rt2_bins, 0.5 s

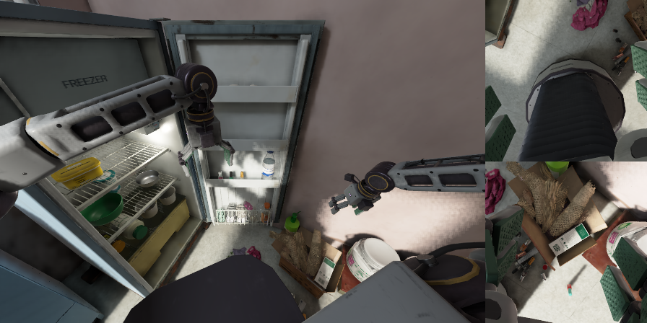R 330 -586 643, 24 -8 -97, -41 -91 -3, 84. L 499 -94 889, 0 0 -100, 0 -100 0, 112. Head -23 36. Camera 104 -37 1190, 74 -32 -59, -39 -92 0

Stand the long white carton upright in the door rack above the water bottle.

0 106 116 39 140 134 81 64 128 128 128 128 128 128 0 128 128
